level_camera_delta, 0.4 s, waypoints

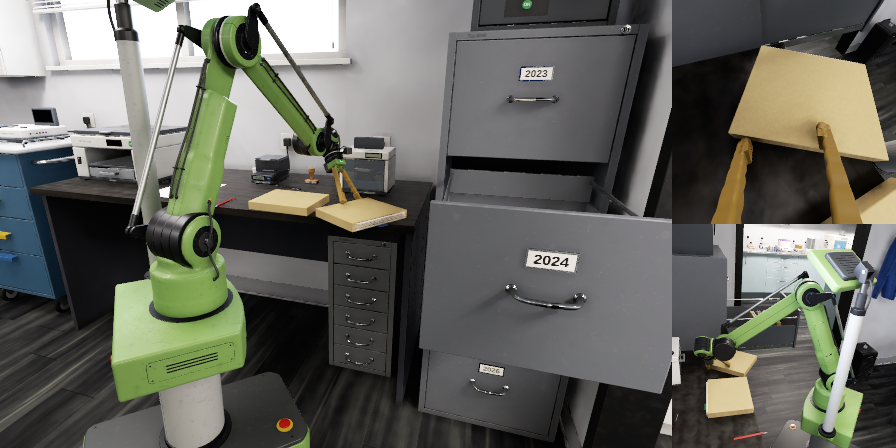R 55 379 1374, 37 80 -47, -56 -21 -80, 96. Camera 1171, 0 32 95, 100 0 0

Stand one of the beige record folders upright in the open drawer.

R506504498502511499500
